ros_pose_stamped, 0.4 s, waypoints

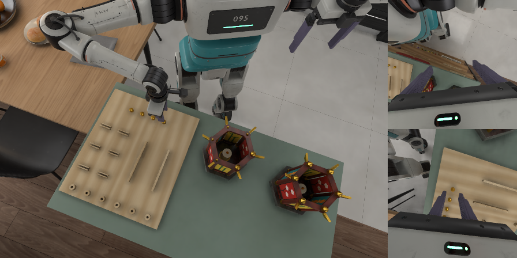R 305 -286 925, 0 0 -100, 93 -37 -1, 40. L 241 236 1183, 0 0 -100, 0 100 0, 128. Base. Camera 674 -260 1772, -32 10 -94, 16 99 5
right_pose: {position: {x: 0.3053, y: -0.2862, z: 0.9248}, orientation: {x: -0.828, y: -0.561, z: 0.001, w: 0.002}}
right_gripper: {position: 0.0398}
left_pose: {position: {x: 0.2414, y: 0.2361, z: 1.1830}, orientation: {x: 0.000, y: 1.000, z: 0.000, w: 0.000}}
left_gripper: {position: 0.1280}
base: {forward: 0.0000, left: 0.0000, turn_left: 0.000}

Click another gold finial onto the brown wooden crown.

right_pose: {position: {x: 0.3045, y: -0.2872, z: 0.8757}, orientation: {x: -0.808, y: -0.589, z: 0.002, w: 0.003}}
right_gripper: {position: 0.0428}
left_pose: {position: {x: 0.2415, y: 0.2362, z: 1.1829}, orientation: {x: 0.000, y: 1.000, z: 0.000, w: 0.000}}
